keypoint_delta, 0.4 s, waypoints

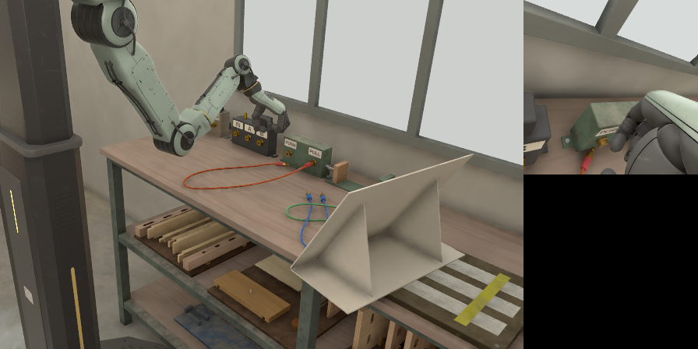R 56 575 1655, -2 100 3, 100 2 -3, 13, tips 22 34 128, 24 79 131, 8 52 90, -13 48 80. Base. Camera 694, 2 40 91, 100 -5 0

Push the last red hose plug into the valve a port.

R502494494533497541517495516t500500500i500500500m500500499r500501499 B500500500
